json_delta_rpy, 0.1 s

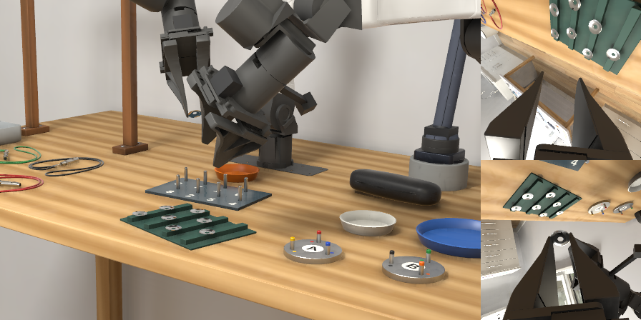R 341 -271 146, 43 54 -73, -68 72 13, 21. L 462 -135 120, 21 -68 -70, 34 73 -60, 40. Camera 1304 508 350, -79 -57 -22, -58 81 2

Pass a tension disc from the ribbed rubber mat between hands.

{"right": {"position": {"x": -5.6, "y": -5.2, "z": -4.6}, "rotation": {"roll": -3.0, "pitch": 2.4, "yaw": -0.1}, "grip": 0.23}, "left": {"position": {"x": 2.1, "y": 0.2, "z": -7.1}, "rotation": {"roll": 2.7, "pitch": -2.5, "yaw": 0.1}}}
